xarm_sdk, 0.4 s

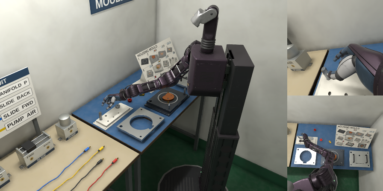R 605 -84 99, 54 61 -57, 75 -66 0, 20, tips 13 17 104, 13 62 106, 6 37 62, -8 34 56, -18 33 50. Base. Camera 238 1174 1070, 8 -82 -57, -100 -10 0
arm.set_servo_cartesian([605.4, -84.4, 99.3, -179.8, -55.0, 48.2])
arm.set_gripper_position(207)
arm.move_thumb(12.9, 17.1, 104.3)
arm.move_index(12.9, 62.1, 105.7)
arm.move_middle(5.7, 36.6, 61.8)
arm.move_ring(-8.3, 34.3, 55.5)
arm.move_little(-17.9, 32.9, 50.0)
base.move(0.0, 0.0, 0.0)

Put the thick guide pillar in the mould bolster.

arm.set_servo_cartesian([613.1, -75.5, 88.9, -179.9, -55.1, 48.9])
arm.set_gripper_position(208)
arm.move_thumb(13.0, 16.8, 104.2)
arm.move_index(12.9, 62.2, 105.6)
arm.move_middle(5.7, 36.7, 61.2)
arm.move_little(-17.7, 32.9, 49.4)
base.move(0.1, -0.1, 0.0)
